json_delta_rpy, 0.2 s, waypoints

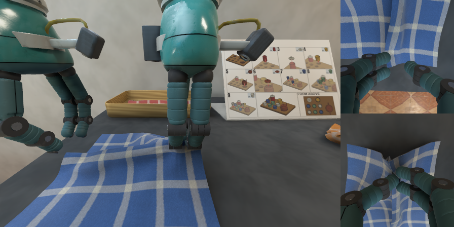R 332 -18 878, 0 0 -100, -100 -1 0, 0, tips 0 -7 144, 12 6 146, -12 6 145. L 336 158 880, 0 -1 -100, -100 -1 0, 18, tips 0 18 145, 12 -17 147, -12 -17 147. Base. Head 0 23. Camera 192 0 975, 92 0 -39, 0 -100 0

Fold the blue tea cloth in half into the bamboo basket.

{"right": {"position": {"x": 2.4, "y": -0.9, "z": 13.1}, "thumb": {"thumb_x": 0.0, "thumb_y": 6.0, "thumb_z": -3.0}, "index": {"index_x": 0.0, "index_y": -3.8, "index_z": -1.6}, "middle": {"middle_x": 0.0, "middle_y": -3.8, "middle_z": -1.8}}, "left": {"position": {"x": 0.5, "y": 0.2, "z": 9.3}, "rotation": {"roll": -1.8, "pitch": 0.0, "yaw": 0.6}, "grip": 0.15, "thumb": {"thumb_x": 0.0, "thumb_y": 0.4, "thumb_z": 0.7}, "index": {"index_x": 0.0, "index_y": -0.1, "index_z": -0.1}, "middle": {"middle_x": 0.0, "middle_y": -0.1, "middle_z": 0.0}}, "base": {"forward": 0.0, "left": 0.2, "turn_left": 0.0}, "head": {"pan": 0.0, "tilt": 0.1}}
